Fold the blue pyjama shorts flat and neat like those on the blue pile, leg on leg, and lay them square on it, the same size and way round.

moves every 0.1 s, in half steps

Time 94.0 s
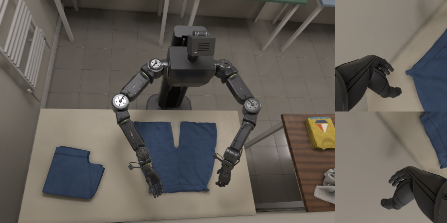C565 R515790273520452415538584462044t513511604i518567605m503567605r489568602l477570592e467782387 L609826296500600500514500599044t512489604i518432605m503432605r490432602l477431591e649772385

R415616531606580328500e483524514
R448628556606576343500e486520512
R478622571602570362500e490506509
R505606579597560382500e495502505
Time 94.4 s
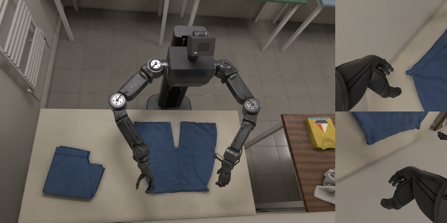C565 R502812279462521410587540472044t513511604i518567605m503567605r489568602l477570592e464786390 L609825296500600500514500599044t512489604i518432605m503432605r490432602l477431591e649772385

R524584581589550402500e500494500
R535558576579540419500e503488497
R537538567569530436500e506480492
R536520555556522449500e508478490
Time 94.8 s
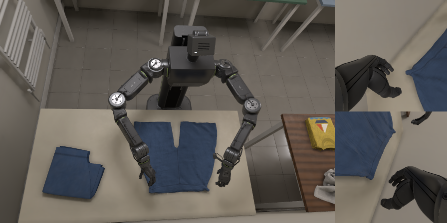C565 R506827294470580448591508459044t513511604i518567605m503567605r489568602l477570592e463784390 L609826296500600500514500599044t512489604i518432605m503432605r490432602l477431591e649772385

R531508544546516460500e508482492
R527500535536512469500e508486492
R519496526525510477500e509488494 Le495502497
R512496518517506486500e507494494
